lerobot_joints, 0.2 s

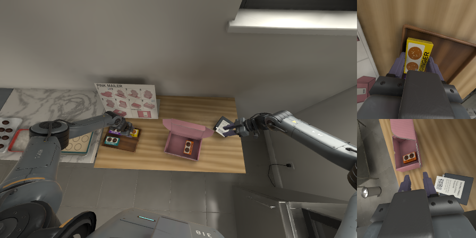R joints 82 46 -124 79 -31 40 50, 475 -226 245, -17 65 -74, 97 -4 -26, 35. L joints 48 48 -103 64 -37 -7 21, 391 429 28, 1 0 -100, -100 -8 -1, 57. Torso joints 726. Base. Head 12 69. Camera 215 12 974, 36 8 -93, 21 -98 0
{"right_j1.pos": 81.6, "right_j2.pos": 45.6, "right_j3.pos": -123.7, "right_j4.pos": 78.6, "right_j5.pos": -31.5, "right_j6.pos": 40.4, "right_j7.pos": 50.4, "right_grip.pos": 37, "left_j1.pos": 48.3, "left_j2.pos": 48.4, "left_j3.pos": -103.3, "left_j4.pos": 64.0, "left_j5.pos": -37.5, "left_j6.pos": -6.6, "left_j7.pos": 20.5, "left_grip.pos": 61, "t1.pos": 726.3, "forward.pos": 0.0, "left.pos": 0.0, "turn_left.pos": 0.0, "pan.pos": 11.9, "tilt.pos": 68.7}

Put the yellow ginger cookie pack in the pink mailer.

{"right_j1.pos": 81.6, "right_j2.pos": 45.7, "right_j3.pos": -123.8, "right_j4.pos": 78.7, "right_j5.pos": -31.5, "right_j6.pos": 40.4, "right_j7.pos": 50.4, "right_grip.pos": 37, "left_j1.pos": 48.3, "left_j2.pos": 48.0, "left_j3.pos": -103.4, "left_j4.pos": 63.7, "left_j5.pos": -38.1, "left_j6.pos": -6.5, "left_j7.pos": 20.7, "left_grip.pos": 59, "t1.pos": 726.3, "forward.pos": -0.1, "left.pos": 0.1, "turn_left.pos": 0.0, "pan.pos": 12.1, "tilt.pos": 68.7}
